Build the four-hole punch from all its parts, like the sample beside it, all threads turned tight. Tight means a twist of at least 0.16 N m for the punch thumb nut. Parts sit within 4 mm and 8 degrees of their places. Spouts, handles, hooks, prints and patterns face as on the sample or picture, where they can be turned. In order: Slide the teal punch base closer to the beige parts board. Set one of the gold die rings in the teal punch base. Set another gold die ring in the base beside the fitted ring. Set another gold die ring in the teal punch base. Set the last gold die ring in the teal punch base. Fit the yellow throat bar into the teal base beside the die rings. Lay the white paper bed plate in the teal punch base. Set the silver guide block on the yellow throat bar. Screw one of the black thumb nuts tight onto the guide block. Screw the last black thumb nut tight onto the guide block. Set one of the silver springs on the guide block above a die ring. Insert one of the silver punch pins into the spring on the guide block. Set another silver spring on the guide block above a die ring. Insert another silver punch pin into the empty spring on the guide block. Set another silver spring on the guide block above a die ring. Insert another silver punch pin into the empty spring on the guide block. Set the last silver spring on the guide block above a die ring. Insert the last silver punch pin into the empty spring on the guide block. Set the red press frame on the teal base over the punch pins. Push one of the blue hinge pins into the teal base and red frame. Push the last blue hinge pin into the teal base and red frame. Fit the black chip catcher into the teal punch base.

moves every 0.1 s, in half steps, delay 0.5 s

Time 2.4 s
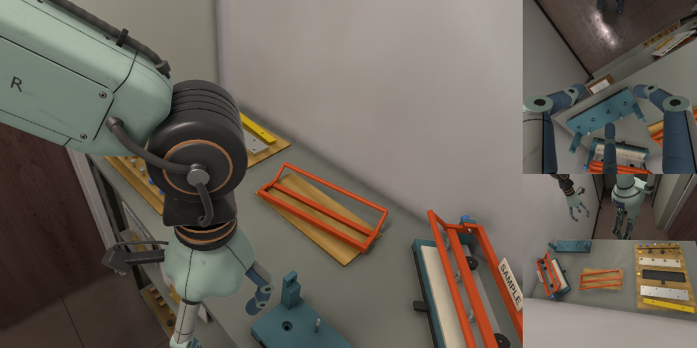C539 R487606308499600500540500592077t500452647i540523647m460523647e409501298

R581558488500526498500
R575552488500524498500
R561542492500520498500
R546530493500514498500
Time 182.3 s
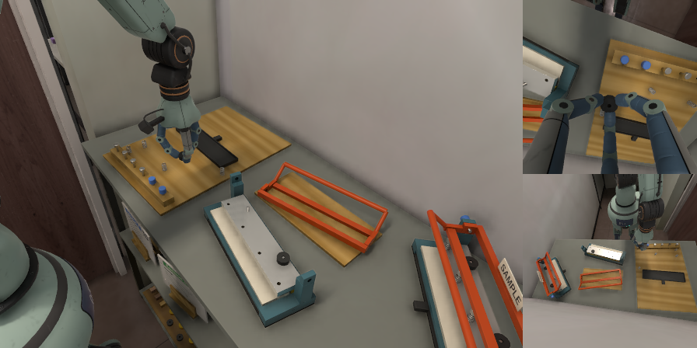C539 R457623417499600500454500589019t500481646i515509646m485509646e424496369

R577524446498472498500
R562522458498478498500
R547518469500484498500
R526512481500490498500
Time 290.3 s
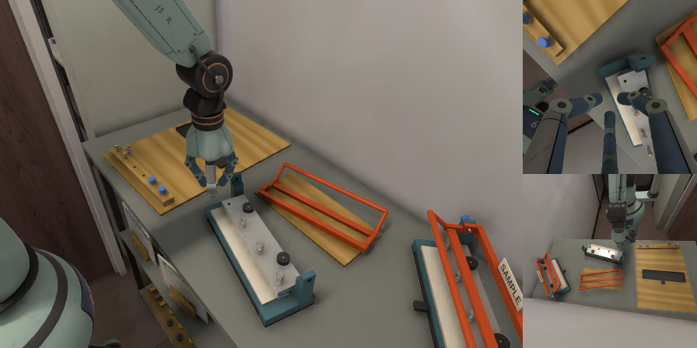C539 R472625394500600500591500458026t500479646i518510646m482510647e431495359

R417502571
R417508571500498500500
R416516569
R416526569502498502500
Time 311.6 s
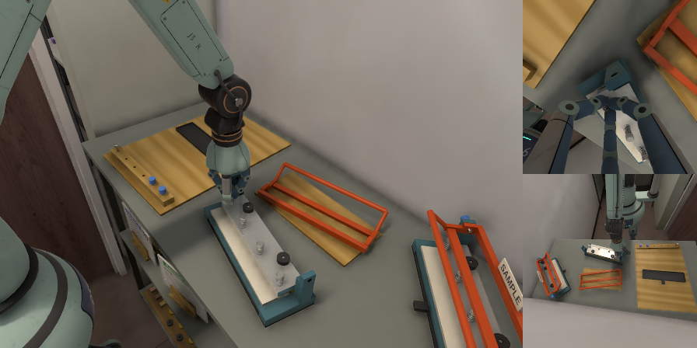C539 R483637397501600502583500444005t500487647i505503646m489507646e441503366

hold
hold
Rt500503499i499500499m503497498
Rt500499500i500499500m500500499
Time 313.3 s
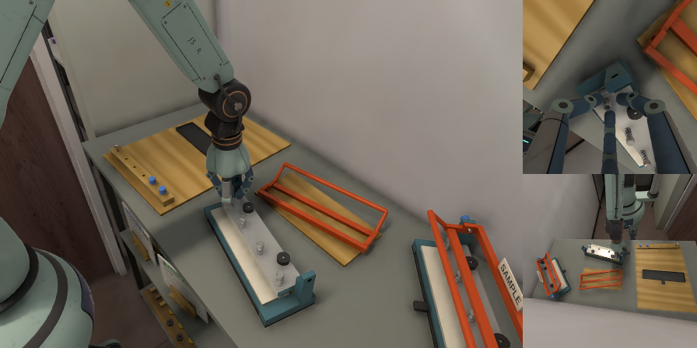C539 R483638397501600503583501444022t500481646i517510647m483510646e442503366

R476462498498506502500
R460456502498508500500
R439460514500512500500
R424472528500516502500
R418486542498518502500
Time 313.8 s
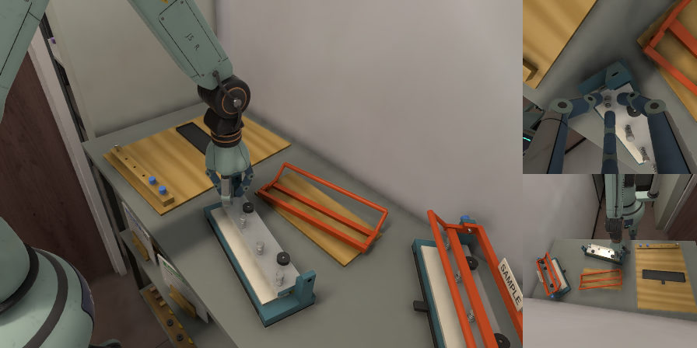C539 R483635397501600503583501444025t500479646i518511647m482510647e441502365

R411494555498518502500
R410498561500516502500
R412498563500518502500
R410500563500518502500
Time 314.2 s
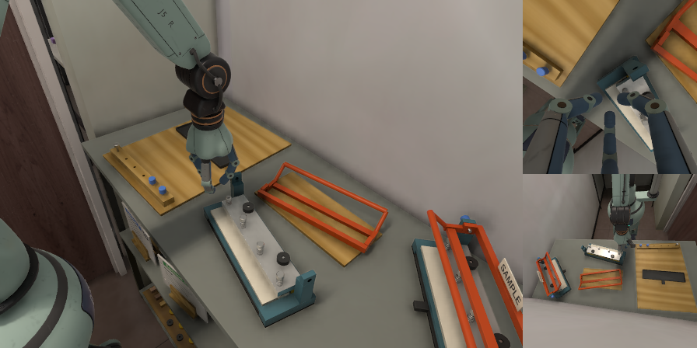C539 R472627398501600502578501438026t500479646i518511647m482510647e432496362

R408502566500518502500
R410502565500518502500
R412506567500518502500
R416514569500518502500
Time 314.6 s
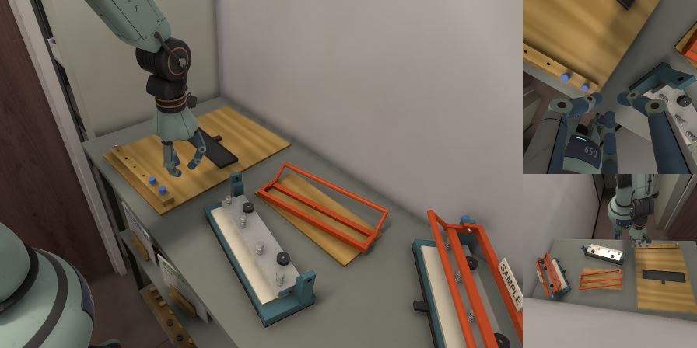C539 R453625411500600501569501428026t500479646i518511647m482510647e423494364

R421520570500518502500
R423526572500518502500
R425532574500518502500
R429534572500518502500
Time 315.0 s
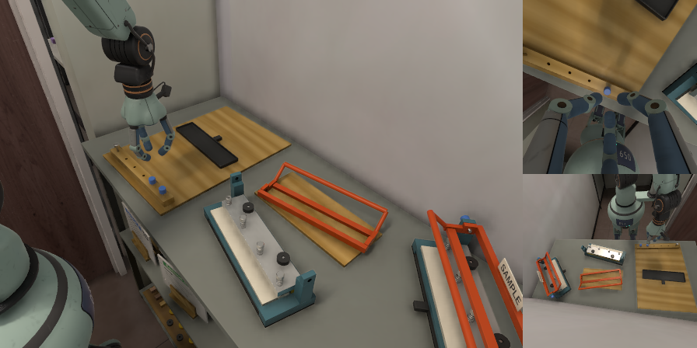C539 R433626425500600500559500419026t500479646i518511647m482510647e417495371

R434534565500516502500
R447528554502512500500
R460520540502510500500
R476510524
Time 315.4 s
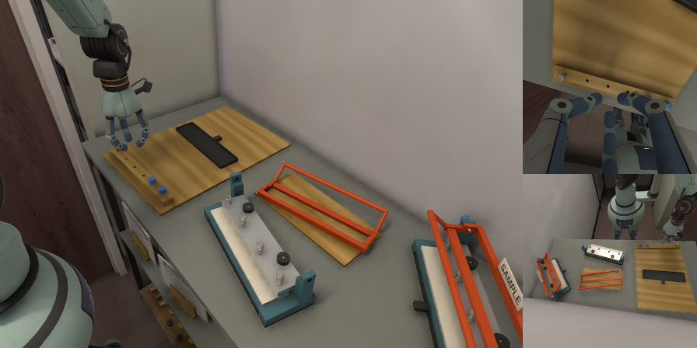C539 R415631440500600499547500412026t500479646i518511647m482510647e411500382

R491504511500502502500
R498502502
hold
hold
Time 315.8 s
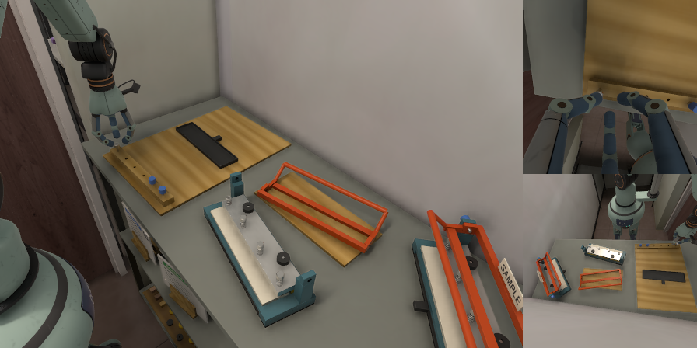C539 R402637453500600499537499407026t500479646i518511647m482510647e404509395

R500500500
hold
hold
R500504500
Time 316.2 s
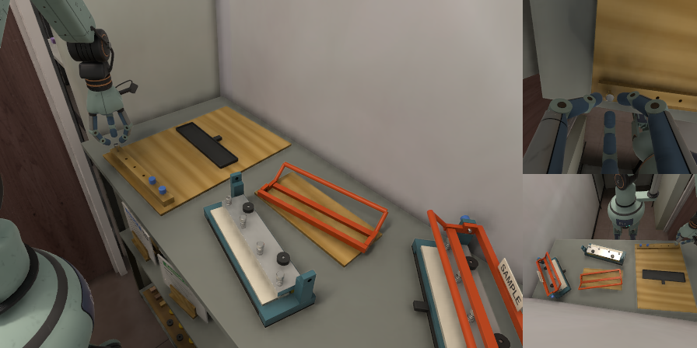C539 R400639456499600499536499407026t500479646i518511647m482510647e403511397

R500510500502502498500
R500518500
R500522500
R502518502
R502512502
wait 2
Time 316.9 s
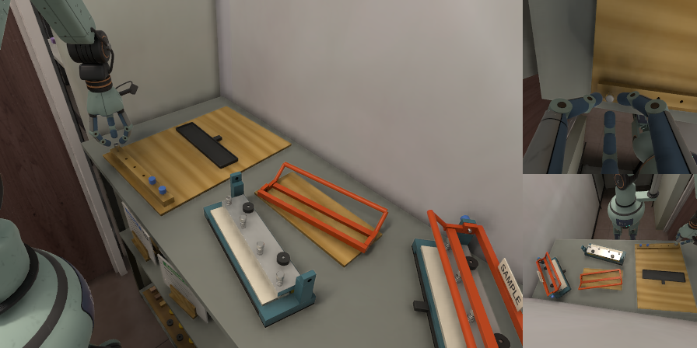C539 R400640456500600500535500406026t500479646i518511647m482510647e403511398

Rt500505500i495497500m505497500
hold
Rt500505500i495497500m505497500
Rt500505500i495497499m506497499
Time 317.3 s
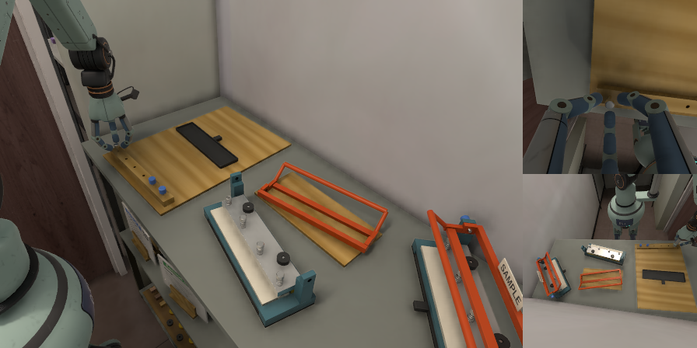C539 R400643456500600500535500406026t500479646i518511647m482510647e403513400

Rt500505500i495497499m505497499
Rt500505500i495497500m505497500
Rt500502499i498498499m503498499
Rt500505497i493496496m507496496
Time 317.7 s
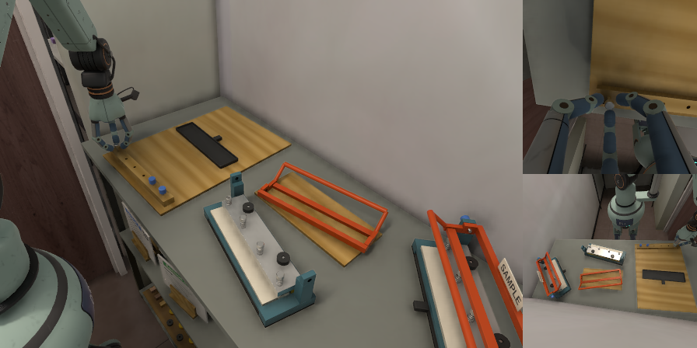C539 R400644456500600500535500406019t500482647i515509647m484509647e403513400

Rt500508495i489493492m511493492
Rm511493493
Ri490494494
Rm511494494
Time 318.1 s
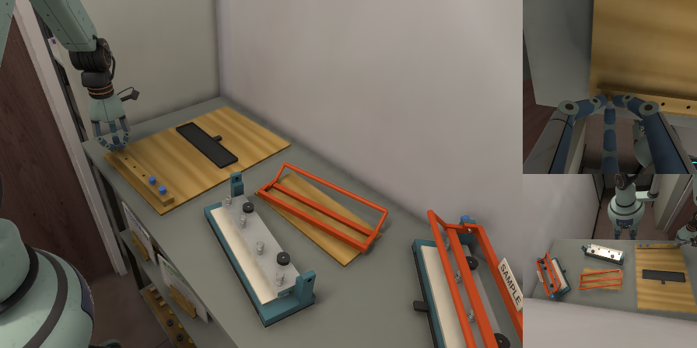C539 R400644456500600500535500406011t500486647i511507647m488507647e403513400

hold
hold
hold
R500496500
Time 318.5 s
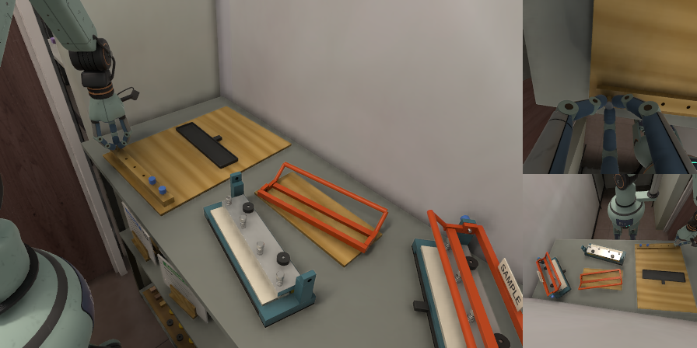C539 R400644456500600500535500406009t500486646i510506646m489506646e403513400

R500488500
R500478500
R500470500
R502462498
R509458493
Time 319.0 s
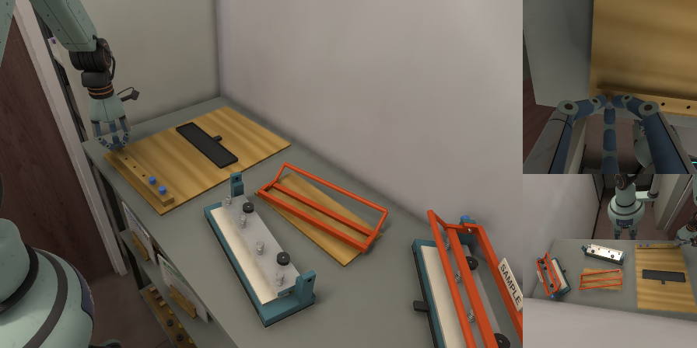C539 R400644456500600500535500406009t500486646i510506646m489506646e403513400

R521456486
R537458472
R556458458500502500500
R571458447
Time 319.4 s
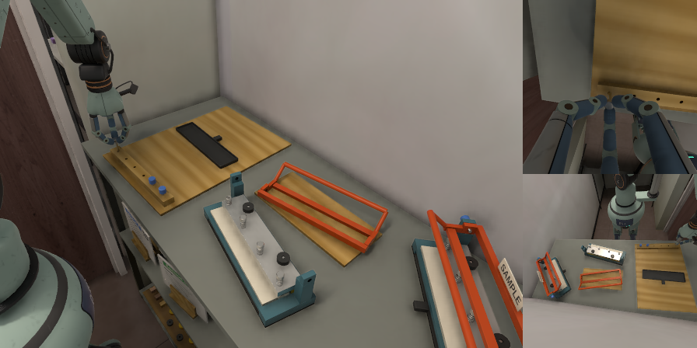C539 R400638456500600500535500406009t500486646i510506646m489506646e403511398

R579462442498502500500
R584470439498502500500
R588476437
R586484437498502498500
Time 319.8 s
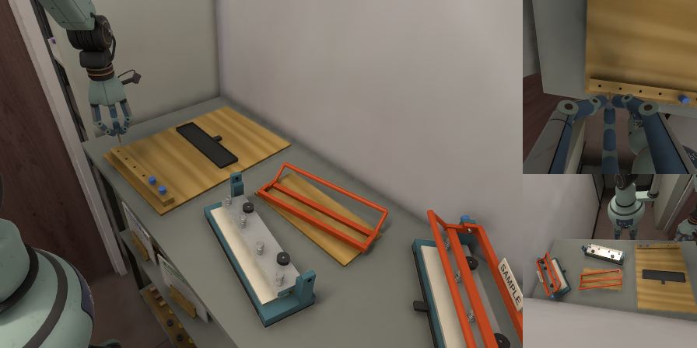C539 R406629451500600500535500406009t500486646i510506646m489506646e405505391

R588492437498504498500
R588496437
R588498437
R590502433498502500500
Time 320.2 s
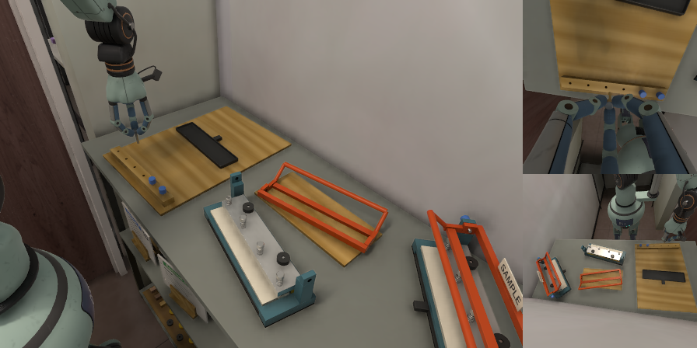C539 R424621438499600500533501406009t500486646i510506646m489506646e411498378

R592504434500504498500
R590506437
R590508435498502498500
R586508437
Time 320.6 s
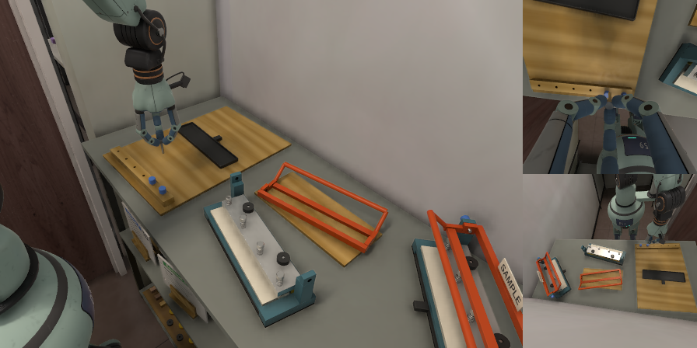C539 R443619424499600500531500405009t500486646i510506646m489506646e417494369

R581510442498502498500
R568508453500502498500
R551506465
R530504481
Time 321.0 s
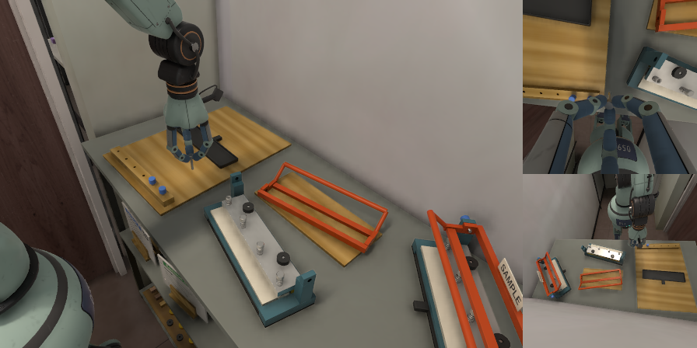C539 R463620410500600500530500404009t500486646i510506646m489506646e424494364

R513502491
R504500498498502500500
R500500500
hold
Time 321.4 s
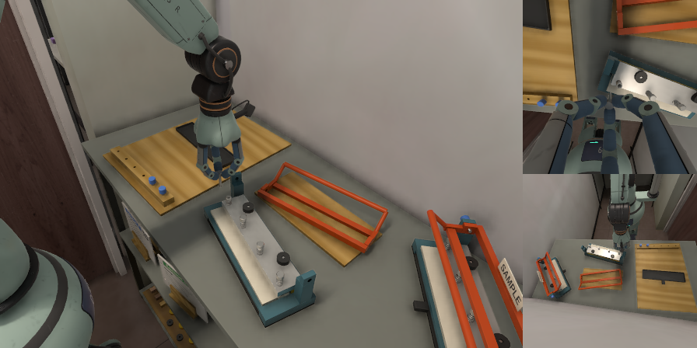C539 R479622398499600500528500404009t500486646i510506646m489506646e431496361

hold
hold
R500504500
R500510500502498500500
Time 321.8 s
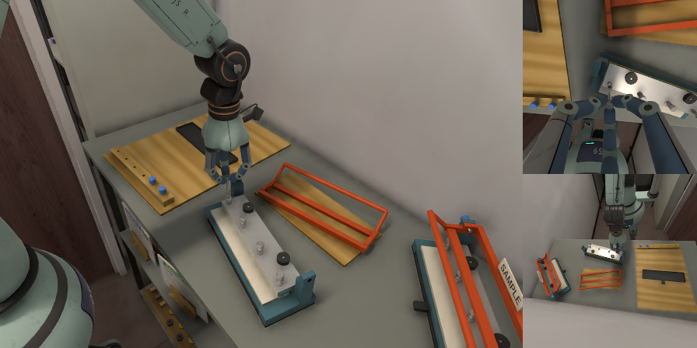C539 R482622396499600499527499404009t500486646i510506646m489506646e433496360

R502518500
R502526502t500509495i491495495m510493494
R502526502
R500524500502500500500
R500522500
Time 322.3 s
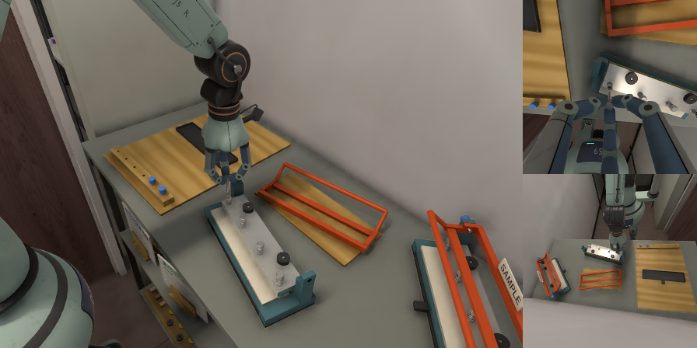C539 R482623396500600499528499404009t500486646i510506646m489506646e434497361

R500520500
R500518500
R500512500
R500508500
